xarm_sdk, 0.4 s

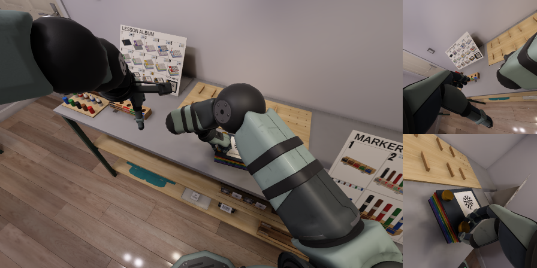R 505 -170 872, -1 0 -100, -19 -98 0, 18, tips 13 24 104, 21 56 105, 5 53 104, -9 36 47. L 476 62 1152, 0 0 -100, -100 0 0, 81, tips 13 10 103, 18 -89 104, 3 -89 105, -11 -90 102. Base. Camera 130 -15 1457, 62 -13 -77, -21 -98 0
right.set_servo_cartesian([505.3, -169.7, 872.4, 179.9, 0.7, -10.9])
right.set_gripper_position(187)
right.move_thumb(13.0, 24.4, 103.9)
right.move_index(20.7, 56.3, 105.3)
right.move_middle(5.3, 53.2, 103.9)
right.move_ring(-8.8, 36.2, 46.8)
left.set_servo_cartesian([475.8, 62.1, 1152.2, 179.9, 0.0, -90.0])
left.set_gripper_position(850)
left.move_thumb(12.6, 10.3, 103.3)
left.move_index(17.7, -89.0, 104.3)
left.move_middle(3.4, -89.5, 105.3)
left.move_ring(-10.6, -90.1, 102.1)
base.move(0.0, 0.0, 0.0)

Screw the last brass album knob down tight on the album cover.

right.set_servo_cartesian([505.7, -171.9, 872.9, 179.9, 0.9, 17.5])
right.set_gripper_position(225)
right.move_thumb(13.2, 21.9, 104.2)
right.move_index(21.0, 58.3, 105.5)
right.move_middle(5.3, 54.2, 103.9)
right.move_ring(-8.8, 36.2, 46.7)
left.set_servo_cartesian([475.6, 62.1, 1152.3, 179.9, 0.1, -90.0])
base.move(0.2, 0.1, 0.0)
